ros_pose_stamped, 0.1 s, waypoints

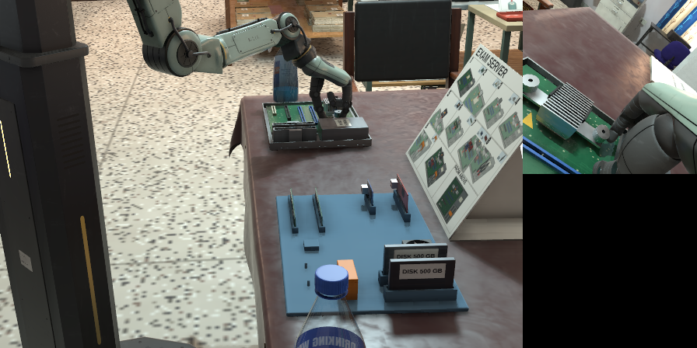R 659 -58 817, 2 -1 -100, 75 -66 2, 16, tips 19 33 149, 20 84 151, 8 52 90, -13 49 80. Base. Camera -669 -1157 1398, 64 66 -40, 71 -70 -2
pose: {position: {x: 0.6591, y: -0.0579, z: 0.8174}, orientation: {x: 0.911, y: 0.411, z: 0.006, w: 0.011}}
gripper: {position: 0.0164}
thumb: {thumb_x: 0.0194, thumb_y: 0.0327, thumb_z: 0.1488}
index: {index_x: 0.0196, index_y: 0.0840, index_z: 0.1509}
middle: {middle_x: 0.0082, middle_y: 0.0524, middle_z: 0.0898}
ring: {ring_x: -0.0133, ring_y: 0.0487, ring_z: 0.0798}
base: {forward: 0.0000, left: 0.0000, turn_left: 0.000}

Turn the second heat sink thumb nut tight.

pose: {position: {x: 0.6530, y: -0.0392, z: 0.8175}, orientation: {x: 0.911, y: 0.412, z: 0.005, w: 0.014}}
gripper: {position: 0.0138}
thumb: {thumb_x: 0.0194, thumb_y: 0.0321, thumb_z: 0.1489}
index: {index_x: 0.0206, index_y: 0.0779, index_z: 0.1497}
middle: {middle_x: 0.0081, middle_y: 0.0524, middle_z: 0.0898}
ring: {ring_x: -0.0133, ring_y: 0.0488, ring_z: 0.0789}
base: {forward: -0.0001, left: 0.0000, turn_left: 0.000}
